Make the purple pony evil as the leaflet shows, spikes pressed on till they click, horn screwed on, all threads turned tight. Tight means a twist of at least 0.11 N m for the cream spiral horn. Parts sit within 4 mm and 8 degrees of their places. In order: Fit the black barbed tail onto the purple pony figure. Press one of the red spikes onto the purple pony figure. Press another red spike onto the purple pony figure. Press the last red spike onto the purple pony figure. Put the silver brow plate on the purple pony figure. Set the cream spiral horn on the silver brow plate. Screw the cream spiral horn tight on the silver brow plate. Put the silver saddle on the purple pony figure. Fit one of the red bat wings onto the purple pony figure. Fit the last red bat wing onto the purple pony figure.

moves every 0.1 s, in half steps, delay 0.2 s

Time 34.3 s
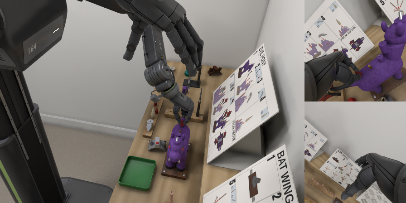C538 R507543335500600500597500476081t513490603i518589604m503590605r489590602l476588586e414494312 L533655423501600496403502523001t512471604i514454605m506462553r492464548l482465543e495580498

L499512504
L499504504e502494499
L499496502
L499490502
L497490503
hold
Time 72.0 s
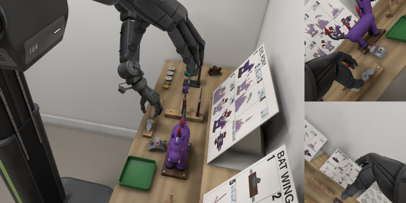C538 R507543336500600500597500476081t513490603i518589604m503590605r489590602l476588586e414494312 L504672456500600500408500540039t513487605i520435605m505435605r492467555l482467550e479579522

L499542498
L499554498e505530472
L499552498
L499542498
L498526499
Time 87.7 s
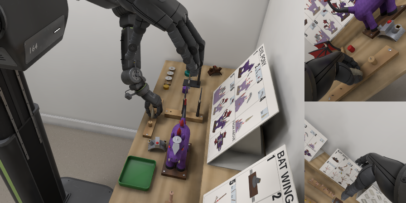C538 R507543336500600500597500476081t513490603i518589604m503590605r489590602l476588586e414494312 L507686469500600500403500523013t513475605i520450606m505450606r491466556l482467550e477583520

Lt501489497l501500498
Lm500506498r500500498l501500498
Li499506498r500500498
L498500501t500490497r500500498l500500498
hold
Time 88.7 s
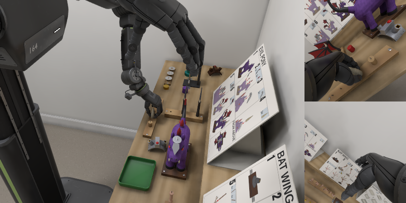C538 R507543336500600500597500476081t513490603i518589604m503590605r489590602l476588586e414494312 L507686469500600500403500523011t513474604i520450605m506450605r492467550l482467545e477583520

hold
hold
Lr500499499l500499499
hold
hold
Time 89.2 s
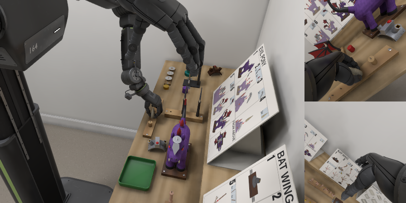C538 R507543336500600500597500476081t513490603i518589604m503590605r489590602l476588586e414494312 L507686469500600500403500523011t513474604i520450605m506450605r492466548l482466544e477583520

hold
hold
hold
hold
L498488501
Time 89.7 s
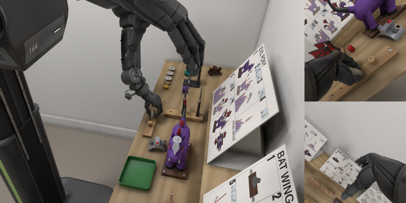C538 R507543336500600500597500476081t513490603i518589604m503590605r489590602l476588586e414494312 L507686469500600500403500523011t513474604i520450605m506450605r492465547l482465543e477583520

L499474496
L504452482499492498500
L507434463499482498500
L511418441500468500500e525484487
L515410424500460500500e535494470
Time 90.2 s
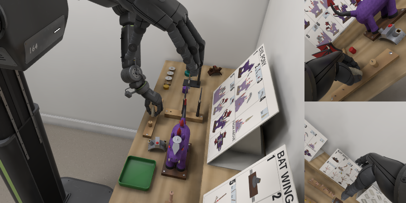C538 R507543336500600500597500476081t513490603i518589604m503590605r489590602l476588586e414494312 L507683468500600500403500522011t513474604i520450605m506450605r492465547l482465543e477582521

L516406413500454500500e544500455
L515408411502454499500
L512420422502460499500
L508436438500468500500e547496444
L501452442499476502500e585448415
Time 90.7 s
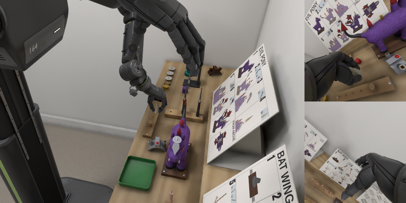C538 R507544335500600500597500476081t513490603i518589604m503590605r489590602l476588586e414493312 L511665453501600500400501494011t513474604i520450605m506450605r492465547l482465543e483580517

L504456453500478500500e611402387
L510452454502476499500e617372359
L519436447504466499500e602356334
L523422432504458499500e576358322
L523416415504452499500e548376324
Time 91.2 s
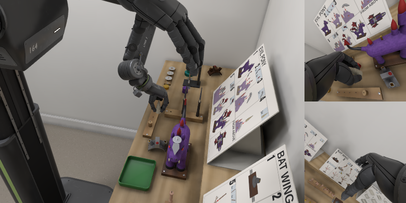C538 R507543336500600500597500476081t513490603i518589604m503590605r489590602l476588586e414493312 L511656442500600499402500478011t513474604i520450605m506450605r492465547l482465543e499571500

L522420403504450499500e524394334
L521428393502450499500e504420344
Re504502499 L523438384502450499500e489438352
L524448380500450500500e478458355
Re502508501 L523456376500452500500e466470360
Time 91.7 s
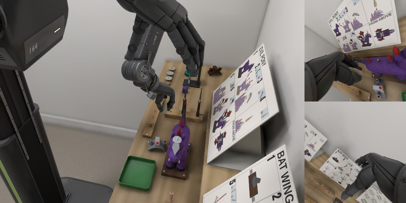C538 R507543335500600500597500476081t513490603i518589604m503590605r489590602l476588586e414493312 L517640424501600501415501447011t513474604i520450605m506450605r492465547l482465543e509548467

L524458373499452498500e454474361
L523462376499452498500e444486362
L520464383499456498500e436492368
L517472400498462499500e436502385
L508490431498474499500e452514420
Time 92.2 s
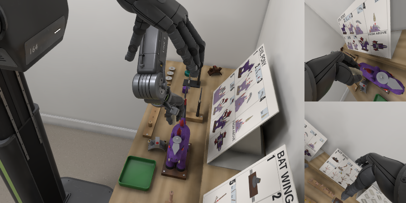C538 R507544335500600500597500476081t513490603i518589604m503590605r489590602l476588586e414494312 L522632400501600502437503422011t513474604i520450605m506450605r492465547l482465543e502541440

L504504462e472522456
L500508485e487516481
hold
hold
hold
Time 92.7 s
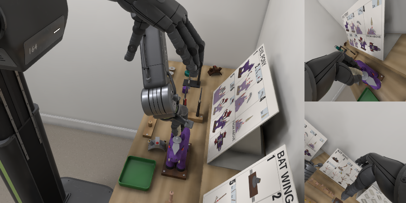C538 R507543335500600500597500476081t513490603i518589604m503590605r489590602l476588586e414493313 L524631388501600502450502414011t513474604i520450605m506450605r492465547l482465543e494542424

hold
hold
hold
hold
L500500506
hold
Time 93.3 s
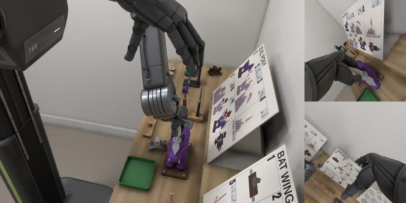C538 R507544335500600500597500476081t513490603i518589604m503590605r489590602l476588586e414493312 L524631388502600502449502414011t513474604i520450605m506450605r492465547l482465543e494542424

hold
hold
L499500502502500499500
L499502502502500501500
L497504503504500501500e490508486
L497506503504500501500e487508481
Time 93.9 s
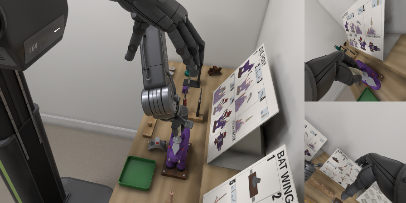C538 R507544335500600500597500476081t513490603i518589604m503590605r489590602l476588586e414493312 L524632388502600502449502414011t513474604i520450605m506450605r492465547l482465543e494542424

L499508502
L499508502
L499510502502500499500
L497514503
L499516502
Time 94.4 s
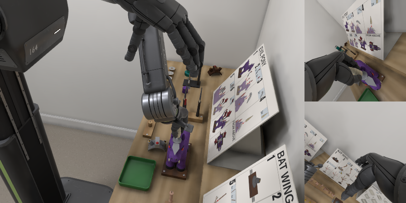C538 R507544335500600500597500476081t513490603i518589604m503590605r489590602l476588586e414494313 L524633388501600504449504414011t513474604i520450605m506450605r492465547l482465543e492544422

L499514502
hold
hold
hold
hold
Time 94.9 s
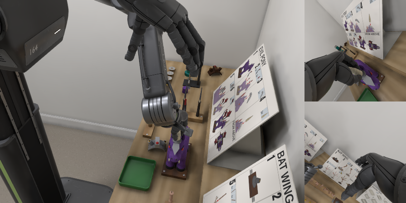C538 R507544335500600500597500476081t513490603i518589604m503590605r489590602l476588586e414494313 L524636388501600505449505414011t513474604i520450605m506450605r492465547l482465543e491546421

L497500505494514502500e516496521
L498500507488534503500e534492543
L498502507489574505500e551486573
L498502507493610504500e561496597
L497500503497636503500e565510617
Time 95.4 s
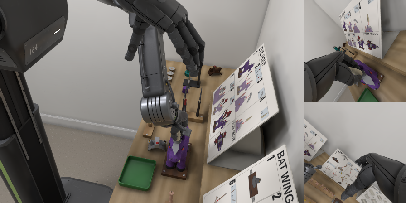C538 R507543335500600500597500476081t513490603i518589604m503590605r489590602l476588586e414494313 L524636388501600503444503417011t513474604i520449605m506450605r492465547l482465543e493546424

Re502502499 L497498503498648501500e561520633
Re502504499 L496498501498652501500e554532645
L494498502498654501500e542544656
L495498503498654499500e529540656
L495498503498654499500
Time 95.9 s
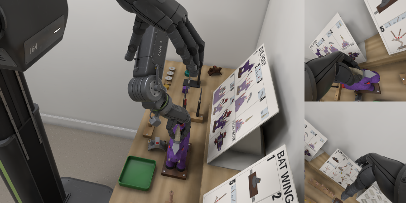C538 R507544335500600500597500476081t513490603i518589604m503590605r489590602l476588586e414493312 L524637389499600501403500476011t514474604i520449605m505451605r492465547l482465543e505547445

L497498503498654499500e510472576
L495500503498650499500e501430518
L497498505496618501500
L497498505496580501500
L497496505498550501500
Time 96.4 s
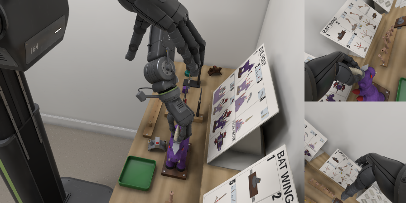C538 R507543336500600500597500476081t513490603i518589604m503590605r489590602l476588586e414494312 L524637388500600501430499572011t513473604i520449605m505450605r492465547l482465543e509547466

L497498505500536500500
L497498505500532500500
L498496501498530499500
L497496503500530500500e496492478
L497498505500528500500
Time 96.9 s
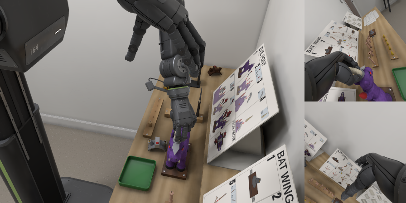C538 R507544335500600500597500476081t513490603i518589604m503590605r489590602l476588586e414494312 L524637388500600500476500597011t512473604i520449605m505450605r492465547l482465543e508538460

L498498507502530501500
L498500507504530501500
L497498503502554499500e502524501
L496498501499590498500e505556505
Re506496500 L497498503499624498500e504592499
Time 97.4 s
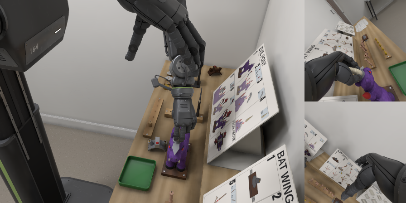C538 R507544335500600500597500476081t513490603i518589604m503590605r489590602l476588586e414494312 L524637388500600500496500600011t513473604i520449605m505450605r492465547l482465543e507537458

L499498504499642498500t502489497i500503499m499504498r500499499e496616476
L502500508501638498500e485620452
L502500508502624499500e473604429
L500500506502592499500t499495499i500501500m500501500
Lt498502500m501500500r500501501
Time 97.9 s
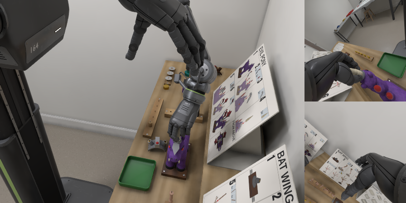C538 R507544336500600500597500476081t513490603i518589604m503590605r489590602l476588586e414493312 L524637388500600499566500575011t514474604i520450605m504451605r492464547l482465543e507552456

L497498505500526500500t498503501i499501500m501500500
Lt498504500i499499499m501499499
Lt499504500m500498500
Lt500504500i500497500m500497500
Lt500502500m500498500
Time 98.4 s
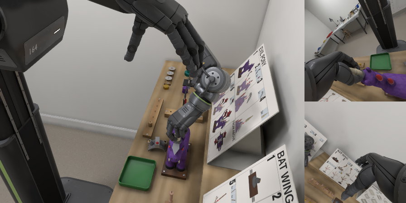C538 R507544335500600500597500476081t513490603i518589604m503590605r489590602l476588586e414493313 L524637388500600500590500544013t513476605i520449605m505450605r492465547l482465543e504561447

Li500498500
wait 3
Li500501500
L496498501
hold
hold
Lt500499500i500498500m500498500r500500502l500500501
Lr500500503l500500503
Lr500501503l500501503
Li500499501r500501505l501502504
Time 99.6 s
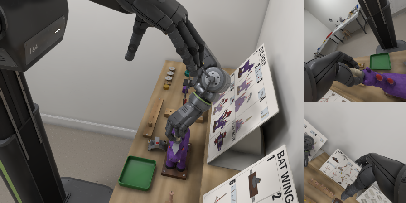C538 R507544335500600500597500476081t513490603i518589604m503590605r489590602l476588586e414494312 L524637388500600500590500543020t513479605i520447605m505446605r492465548l482465543e504561447

Ll500501503e498494486
L497498505500496500500r500500504
L497498505500480500500l500500501
L495498505500458500500l501501502
L497498505500424500500
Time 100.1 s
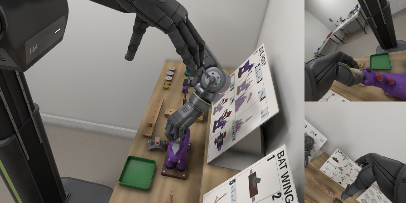C538 R507543335500600500597500476081t513490603i518589604m503590605r489590602l476588586e414493312 L524637388500600500590500543021t513478605i520444606m505444605r492466554l482466548e504560446

L497498505500396500500
L497498503498376501500
L495496503498366501500
L494496500496362501500
L494496502496372501500
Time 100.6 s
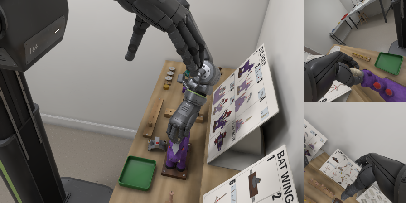C538 R507544335500600500597500476081t513490603i518589604m503590605r489590602l476588586e414493312 L524637388501600501559499581021t513478605i520444606m505444605r492466555l482467550e508552459

L497496503496400501500
L499496502498432501500
L501498504499454498500e494476477
L501498504499466498500
L500500506502468499500
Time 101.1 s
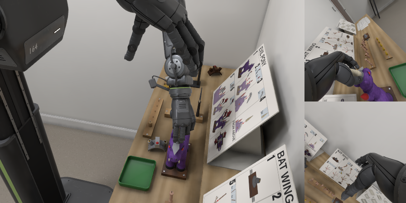C538 R507543335500600500597500476081t513490603i518589604m503590605r489590602l476588586e414493312 L523636388499600500485500599021t513478605i520444606m505444605r492466555l482467550e507537458

L498502507502468499500
L497500505502470499500e500502500
L499500502500470500500
L498498501500458500500e504518507
L499498498498428501500e509544525
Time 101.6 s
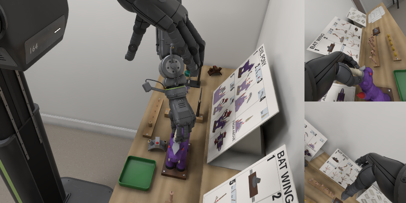C538 R507544335500600500597500476081t513490603i518589604m503590605r489590602l476588586e414493312 L524637388500600500463500593021t513478605i520444606m505444605r492466555l482467550e507535457

L498498501500398500500e511580534
L499500502500376500500e507620535
L498500507502368501500e500620506
L498500509502364501500
L498500507502362501500e483554428
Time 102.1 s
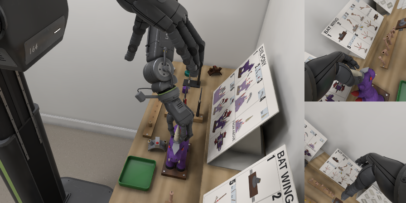C538 R507543335500600500597500476081t513490603i518589604m503590605r489590602l476588586e414493312 L524636387500600499423501564021t513478605i520444606m505444605r492466555l482467550e508545461

L497500503502362499500e475506391
L498498501501362498500t500495500i500506500m500504500e465466362
L500498500501364496500t500494500m500505500e454452353
L502494499501368496500i500507500e444450362
L500494500501380496500t500495500i500501499m500505500e440466377
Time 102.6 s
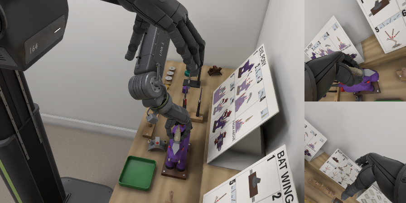C538 R507543335500600500597500476081t513490603i518589604m503590605r489590602l476588586e414493312 L524637389498600500403498477020t513477605i520445606m505445605r492466555l482467550e505555449

L500492500501402496500t500499500m500505500e445480403
L502492499499436496500m500505500e464494441
Lt502493498i499506499m500501499e481502468
L504494499499490498500t503486496i498510498m500503498r500500498l500500498
L502496499499504498500t503479493i498513497m500507496
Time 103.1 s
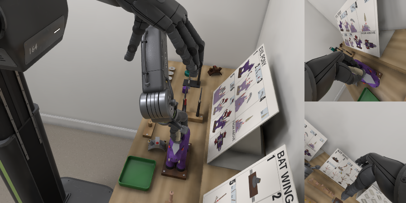C538 R507544335500600500597500476081t513490603i518589604m503590605r489590602l476588586e414493313 L524637389499600500445500417012t511474605i521447606m505452606r492466555l482467550e496548427

L502496499499520498500t503479492i498511496m500507496r500500497l501500498e506500507
L501498502500546500500t504479492i498512496m500508496l501500498e518496528
L501498502500584500500t505481493r500500498e537496560
Re502502499 L501498502498620501500t506481493r500500498l500500498e552504594
Re502500499 L500498500498642501500r500500498l500500498e557512619
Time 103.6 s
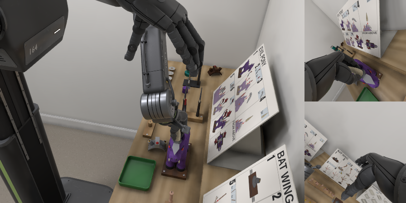C538 R507543335500600500597500476081t513490603i518589604m503590605r489590602l476588586e414494313 L524637388500600500445500417009t510472604i521449606m505451605r492466553l483467548e496547427

Re502496499 L499496498496650501500e554514631
L497496497496654499500r500500498l500499498e544526641
L497496497496654499500e534522640
L495496497498654499500
L493496498498654499500t506480493r499499498l500499499e515474587
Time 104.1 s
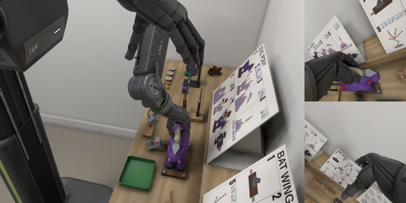C538 R507543336500600500597500476081t513490603i518589604m503590605r489590602l476588586e414493313 L524637389499600501401499483008t511472605i521450606m505452605r492466550l483467545e506549448

L491498498498654499500
L492498500498640501500
L492496500498608501500
L492496500498574501500t508481493r500499499l500499499
L492496500500550500500
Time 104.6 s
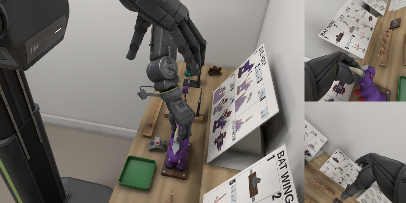C538 R508544336500600500597500476081t513490603i518589604m503590605r489590602l476588586e414493313 L525637389500600500444500583008t510471604i521450606m505451605r491465548l482466543e509544465

L492496500500538500500
L491494498500536500500e493482465
L490496501500534500500t508481493i496513495r500499500e496496478
L490496503502536501500e499504488
L490498503502538501500e500510492
